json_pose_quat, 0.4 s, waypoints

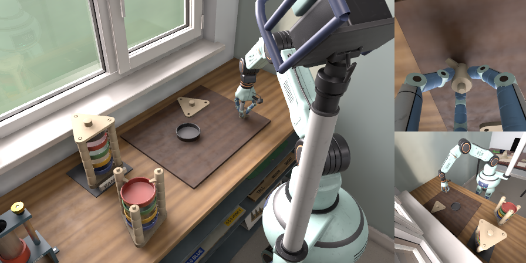R 486 -340 46, 0 0 -100, 63 78 0, 23, tips 0 -18 146, 18 10 146, -17 11 146. Base. Camera -195 761 1041, 50 -56 -66, -74 -67 2
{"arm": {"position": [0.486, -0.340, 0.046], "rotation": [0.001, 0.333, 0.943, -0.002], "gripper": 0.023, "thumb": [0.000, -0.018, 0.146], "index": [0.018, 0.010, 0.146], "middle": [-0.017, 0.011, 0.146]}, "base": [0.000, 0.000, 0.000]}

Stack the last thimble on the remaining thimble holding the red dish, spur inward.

{"arm": {"position": [0.484, -0.331, 0.104], "rotation": [0.002, 0.325, 0.946, -0.002], "gripper": 0.008, "thumb": [0.000, 0.004, 0.134], "index": [-0.010, -0.006, 0.127], "middle": [0.011, -0.006, 0.127]}}
